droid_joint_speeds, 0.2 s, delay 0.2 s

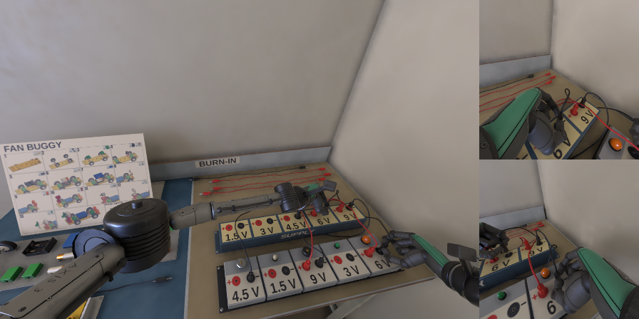R joints -24 14 39 120 58 -57 19, 377 -406 46, 38 53 -76, 82 -57 1, 1, tips 18 35 107, 20 57 109, 7 46 63, -10 43 55, -22 42 50. L joints 69 -4 -90 65 39 -28 87, 498 -290 72, -15 -67 -73, -96 26 -4, 2, tips 17 -34 107, 18 -56 109, 7 -46 62, -10 -44 55, -22 -42 50. Torso joints 272. Base. Head 0 31. Camera 133 0 541, 80 0 -59, 0 -100 0

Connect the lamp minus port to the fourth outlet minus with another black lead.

[0.00, 0.00, 0.00, 0.00, 0.00, 0.00, 0.00, 1.00, 0.000, 0.000, 0.000, 0.000, 0.000, 0.000, 0.000, 0.000, 0.000, 0.000, 0.000, 0.000, 0.000, 0.000, 0.000, 0.00, -0.02, 0.00, -0.03, 0.02, 0.01, -0.02, 1.00, 0.000, 0.000, 0.000, 0.000, 0.000, 0.000, 0.000, 0.000, 0.000, 0.000, 0.000, 0.000, 0.000, 0.000, 0.000, 0.000, 0.000, 0.000, 0.00, 0.00, 0.00]
